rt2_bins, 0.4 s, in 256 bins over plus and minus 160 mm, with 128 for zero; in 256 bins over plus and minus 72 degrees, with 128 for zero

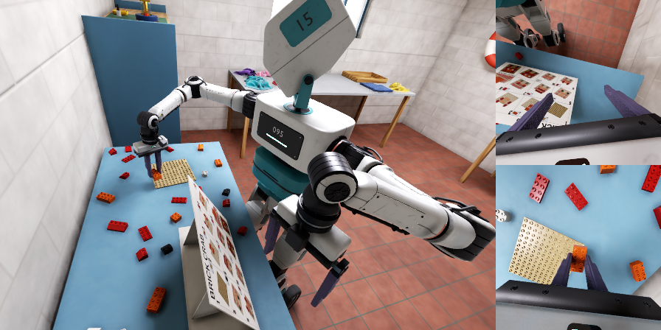R 437 -413 835, 0 0 -100, 100 9 0, 30. L 420 340 1070, 0 0 -100, 0 100 0, 128. Base. Camera 711 460 1533, -57 -59 -58, -77 63 12

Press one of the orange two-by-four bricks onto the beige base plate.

0 101 85 109 128 128 101 255 128 128 128 128 128 128 0 128 128 128
